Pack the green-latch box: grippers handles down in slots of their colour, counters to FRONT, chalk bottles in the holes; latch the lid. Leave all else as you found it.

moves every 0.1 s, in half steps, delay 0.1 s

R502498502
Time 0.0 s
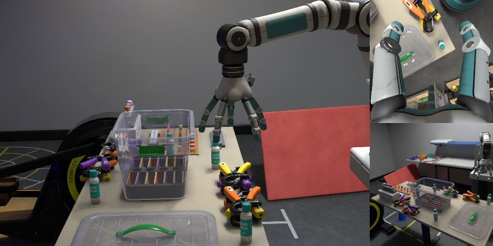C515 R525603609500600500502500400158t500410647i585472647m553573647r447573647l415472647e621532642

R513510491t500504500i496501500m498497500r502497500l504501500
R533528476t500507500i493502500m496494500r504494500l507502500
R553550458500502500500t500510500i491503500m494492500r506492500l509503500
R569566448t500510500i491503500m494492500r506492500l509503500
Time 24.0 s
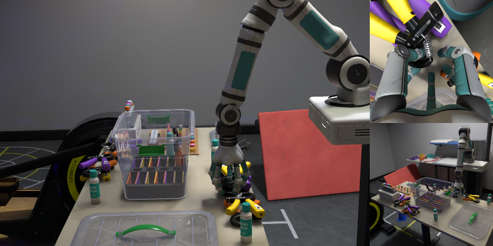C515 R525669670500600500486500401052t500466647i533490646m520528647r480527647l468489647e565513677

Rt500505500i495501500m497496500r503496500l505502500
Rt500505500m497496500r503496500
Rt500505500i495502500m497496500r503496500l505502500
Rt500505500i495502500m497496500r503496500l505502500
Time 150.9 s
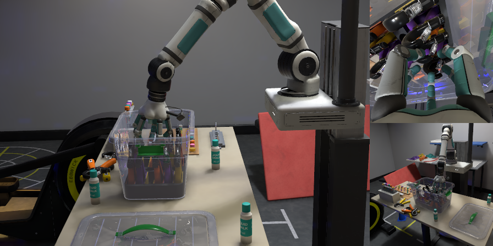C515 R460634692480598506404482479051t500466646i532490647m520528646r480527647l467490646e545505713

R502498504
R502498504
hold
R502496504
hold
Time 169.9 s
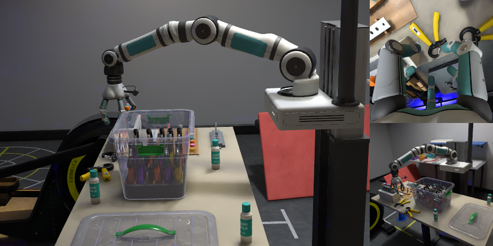C515 R420638787500600500402500482079t500453646i545485646m528538647r472538647l455485647e513548756

hold
R502498498
R502498496
hold
hold
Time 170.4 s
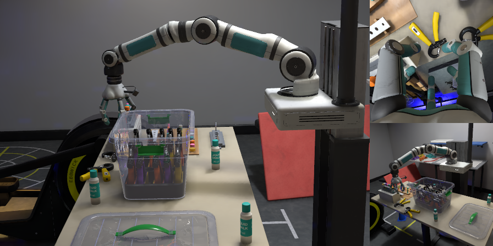C515 R420638786500600500402500482079t500453646i545485646m528538647r472538647l455485647e513547756

R502498500
hold
R502512498
R500534496
R501562492
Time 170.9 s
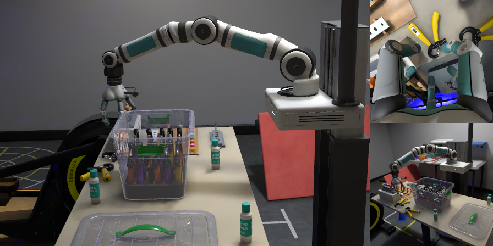C515 R420643786500600500402500482079t500453646i545485646m528538647r472538647l455485647e513549756

R499582490
R499592490
R499590492500500500500
R499582492
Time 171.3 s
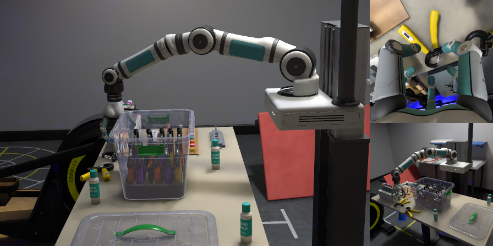C515 R419660784500600500402500482079t500453646i545485646m528538647r472538647l455485647e510560756

R501570494
R502556498
R502544500
R502530500
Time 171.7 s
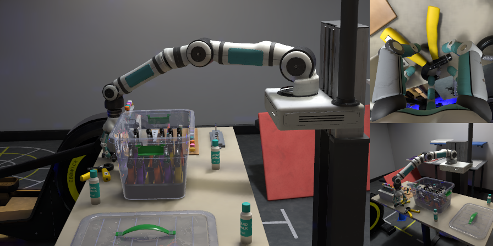C515 R419674783500600500402500482079t500453646i545485646m528538647r472538647l455485647e508570756

hold
hold
Rr500501500
hold
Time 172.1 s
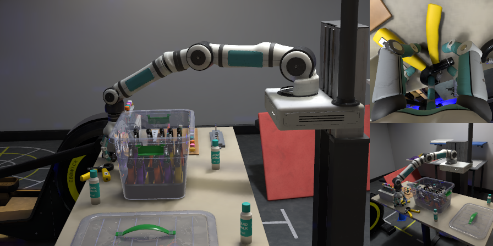C515 R419676783500600500402500482079t500453646i545485646m528538647r472539646l455486647e508571756

hold
Rt500501500i499501500m499498500r501499500l502501500
Rt500505500i495502500m497496500r503496500l505502500
Rt500508500i492503500m495493500r505493500l509503500
Rt500510500i490503500m493491500r506491500l510503500
Rt500511500i489503500m493491500r507491500l511503500
Rt500511500i489503500m500501500r507490500l511503500
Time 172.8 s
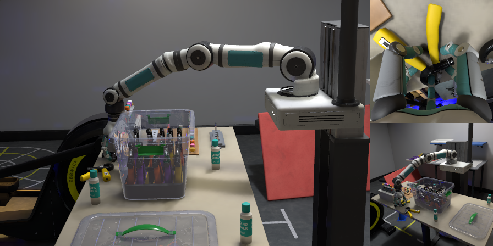C515 R419675783500600500402500482061t500462646i537488647m523531647r477531647l463488647e508571756

Rt500511500i500499500r507490500l500500499
Rt500499500i496501498m497495498r501498499l505502498
Rt500499498i491502496m493489496r502496496l510503495
Rt500502497i487504495m490486495r504494495l514504495
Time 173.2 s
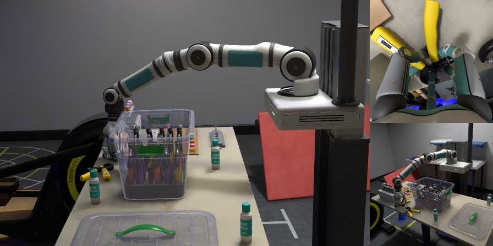C515 R419676783500600500402500482048t500470646i535489647m521529646r483524646l466489647e508571756

Rl514504495
hold
Rt500501500r501498499
hold
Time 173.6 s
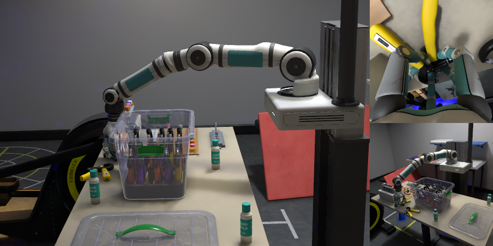C515 R419676783500600500402500482038t500473644i530491645m519523645r486520643l467489646e508571756

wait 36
R502494498
R502472498
R502448500
R502436500
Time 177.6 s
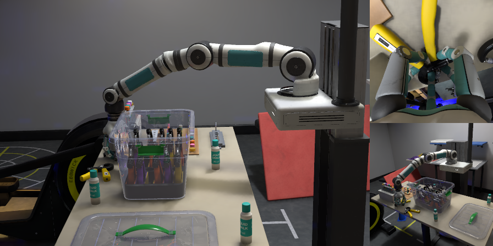C515 R419672783500600500402500482037t500473644i529492645m518522645r486520643l467489646e508567756

R504442500
R502464500
R502486500
hold
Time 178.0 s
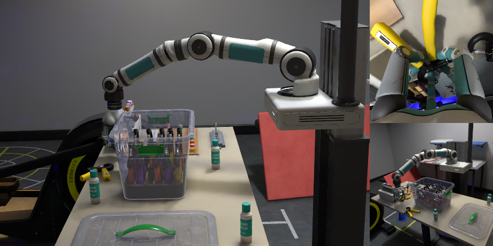C515 R419663783500600500402500482037t500473644i529492645m518522644r486519643l467489646e509562755

hold
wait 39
R502466498
R502432498
R502400500
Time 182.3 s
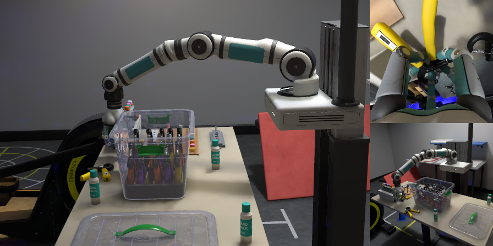C515 R419659783500600500402500482037t500473644i529492645m518522644r486519642l467489647e510557755

R504388500
R502378500
R502378498
R502378498
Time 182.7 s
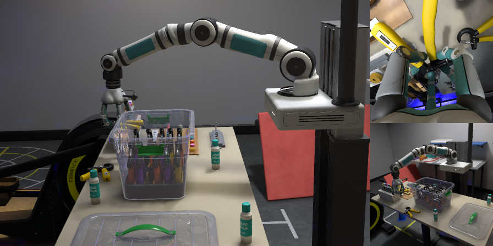C515 R419632783500600500402500482037t500473644i529492645m518522644r486519642l467488647e514545754

R504380497500496498500
R518386482500486498500
R535400464500476500500
R553432444500466500500
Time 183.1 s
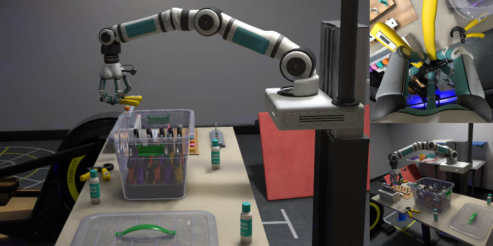C515 R421611781500600500403500475037t500473644i529492645m518522644r486519642l467488647e520532751

R565464431500456500500
R572486422500450498500
R576492418500444498500
R581496413500442500500
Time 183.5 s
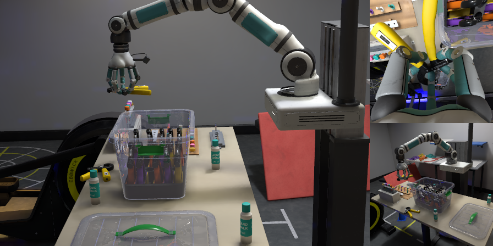C515 R437604764500600500420500440037t500473644i529492645m518522644r486519642l467488647e533514743

R583496411500442500500
R585496411500442498500
R583498413498440498500
R581498413498440498500
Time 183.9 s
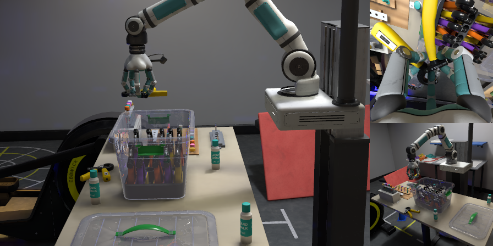C515 R454604745500600500453500412037t500473644i529492645m518522644r486519642l467488647e548501734

R581498413500442498500
R583496413500442500500
R583496413500442500500
R583496415500442498500
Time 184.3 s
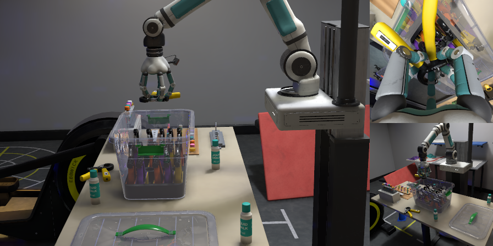C515 R470604728499600500489500401037t500473644i529492645m518522644r486519642l467488647e563494729

R583498415498442498500
R581498415498440500500
R583498413498440500500
R583496413500442498500
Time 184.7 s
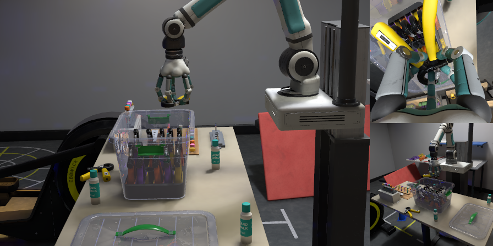C515 R487604709500600500533501406037t500473644i529492645m518522644r486519642l467488647e576491726

R583496415500442498500
R581496415498442500500
R581498413498442500500
R581498413498442500500
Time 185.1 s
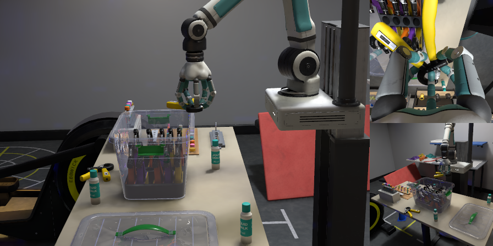C515 R505604691500600501570501428037t500473644i529492645m518522644r486519642l467488647e586489726

R581498413498442498500
R581496415498442498500
R581496413500442500500
R581498413500442500500
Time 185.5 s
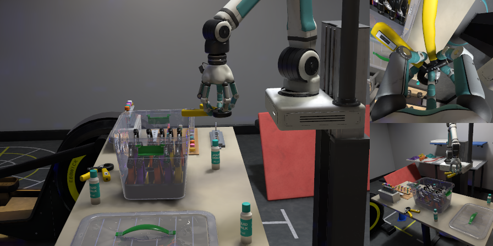C515 R524604670499600501595501470037t500473644i529492645m518522644r486519642l467488647e590489727

R581504415498442498500
R569522426498448498500
R556546438498458500500
R537566458498472500500
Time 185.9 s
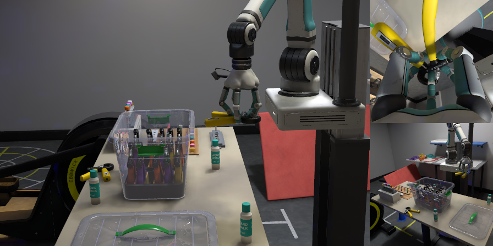C515 R538608655499600501600500505037t500473644i529492645m518522644r486519642l467489647e588490722

R519578480498488498500
R505582495498496498500
R500582500
R500580502
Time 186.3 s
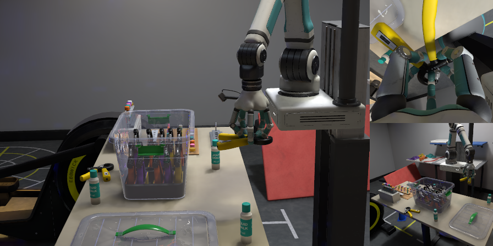C515 R542625651501600501599499515037t500473644i529492645m518522644r486519642l467489647e580492711

R500580502
R502580502
R502580502
R502580502
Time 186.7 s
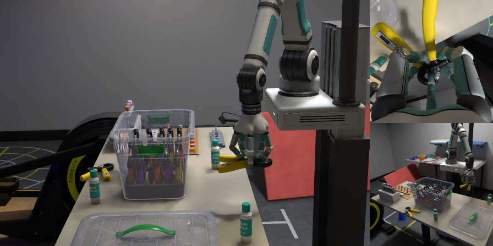C515 R542643651501600501599499514037t500473644i529492645m518522644r486519642l467489647e572497698

R500578502
R500576502
R502572502
R502564502
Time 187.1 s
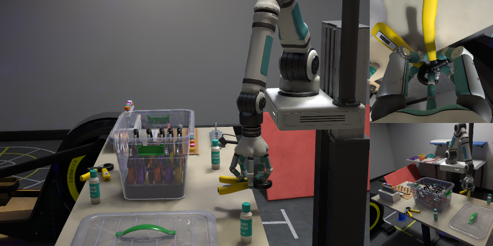C515 R542660651501600501599499514037t500473644i529492645m518522644r486519642l467489647e564506685

R502556502
R502548502
R502540502
R502526502
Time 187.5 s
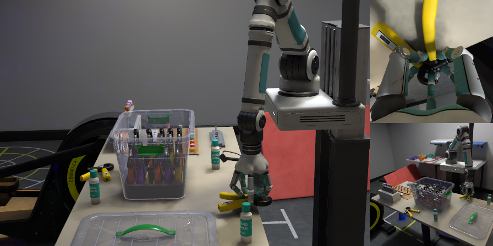C515 R542674651501600501599499514037t500473644i529492645m518522644r486519642l467489647e559514678

R500510502
hold
hold
hold
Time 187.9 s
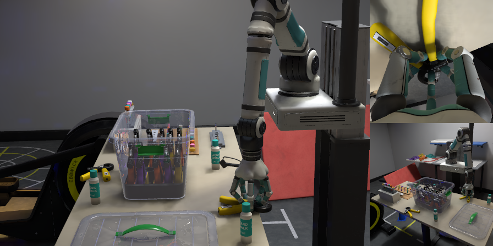C515 R542675651500600500599500514037t500473644i529492644m518522645r486519642l467489646e559515677

hold
R502498502
R502498504
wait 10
Rt500499500i494501498m495496498r500500501l512504496
Rt500494501i500499500m499501500r496505502l506502498
Rt500487502i508496501m504509501r491512503l497499499
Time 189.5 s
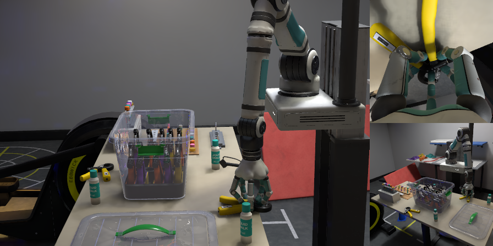C515 R542675651500600500599500514039t500472644i529492645m518523645r485520643l467489647e559515677

Rt500485502i513495502m507513501r489515503l492498500
Rt500489502i512494502m507513501l491497500
Ri507497501m505507501
Rl497499500
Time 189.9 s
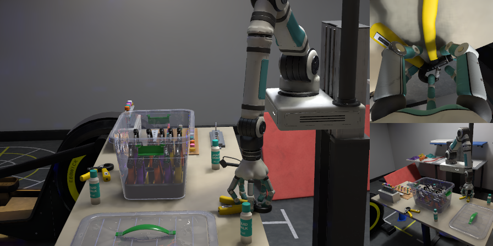C515 R542675651500600500599499514070t500457647i541486647m526536646r475534646l459486646e558515677

Rr498503501
R500494502
R500478502
R502466502
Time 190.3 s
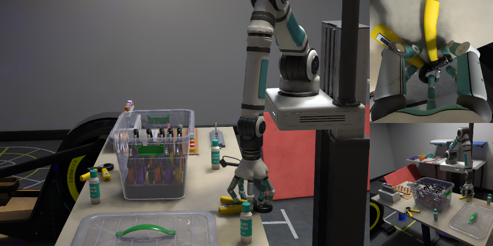C515 R542672651500600500599499514072t500456647i542486647m526536647r474536647l458486646e559514678

R502464500r500500499
R502470500
R500482500
hold
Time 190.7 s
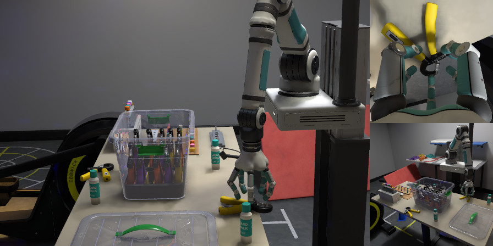C515 R542667651500600500599500514072t500456647i542486647m526536647r474536646l458486646e562510682

hold
hold
R523502495500510502500t500503500i498501500m499498500r501499501l502501500
R544508487500520502500t500505500i494502500m496495500r503496501l505502500
R563514479500526500500t500505500i495502500m495493500r505493500l508503500
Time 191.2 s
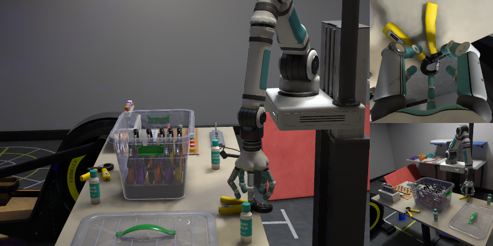C515 R545668650500600500600500509070t500458647i541487647m526535647r474536647l459486646e564510680

R569520478498528500500t500505500i495502500m497496500r503496500l504501500
R560530483498524500500t500505500i495502500m497496500r503495500l504501500
R544538489500516500500t500501500i498500500m499499500r501499500l501500500
R525538493500508500500t500507498i490503497m494491497r506491497l510503497
